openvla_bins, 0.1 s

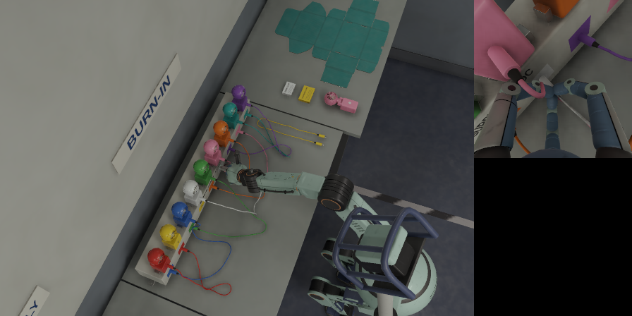R -44 49 2055, -45 -16 88, 82 32 48, 1, tips 0 -7 131, 9 3 134, -9 3 134. Base. Camera 1868, -4 -47 -88

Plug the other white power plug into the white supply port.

128 128 128 128 128 128 35 128 126 129 130 129 129 126 129 129 128 128 128
